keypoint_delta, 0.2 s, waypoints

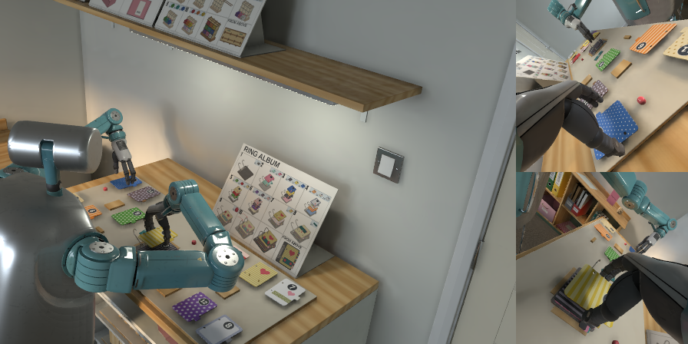R -240 930 1394, -1 100 1, -70 -1 71, 73, tips 15 2 124, 21 90 125, 5 90 125. L -444 953 1812, 1 100 0, -65 1 76, 89, tips 15 5 124, 21 -99 125, 4 -98 125. Base. Camera 1005, 3 44 90, 100 -8 0

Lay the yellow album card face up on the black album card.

R496504502497499508517503487t500505500i500497501m500498500 L500512500498499498498499498t500499500i500500500m500500500 B500500500
